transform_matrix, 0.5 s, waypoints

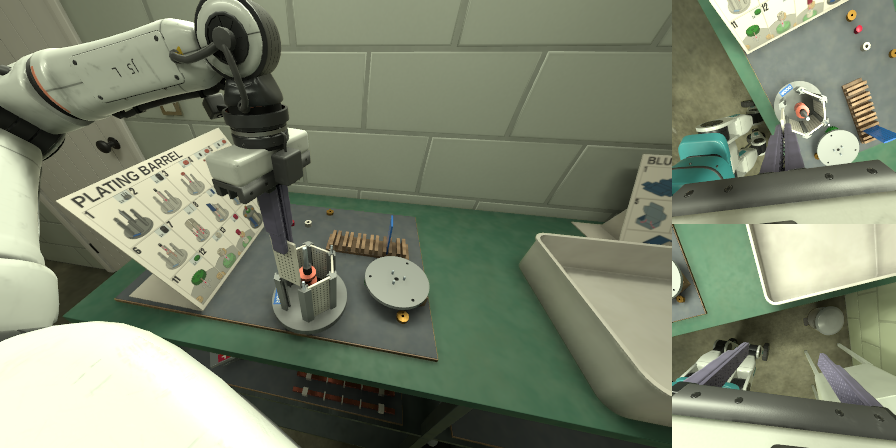R 383 -348 289, 0 0 -100, 0 -100 0, 128. L 326 265 237, 0 -1 -100, 100 7 0, 3. Head 32 38. Camera 143 46 489, 67 42 -62, 53 -85 0
right matrix: 1.000 0.000 0.000 0.383 0.000 -1.000 0.001 -0.348 0.000 -0.001 -1.000 0.289; gripper: 0.128
left matrix: -0.072 0.997 -0.001 0.326 0.997 0.072 -0.005 0.265 -0.005 -0.001 -1.000 0.237; gripper: 0.003
head: 0.562 0.663

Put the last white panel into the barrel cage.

right matrix: 1.000 -0.002 0.000 0.384 -0.002 -1.000 0.001 -0.348 0.000 -0.001 -1.000 0.289
left matrix: -0.072 0.997 -0.001 0.327 0.997 0.072 -0.005 0.265 -0.005 -0.001 -1.000 0.225; gripper: 0.000
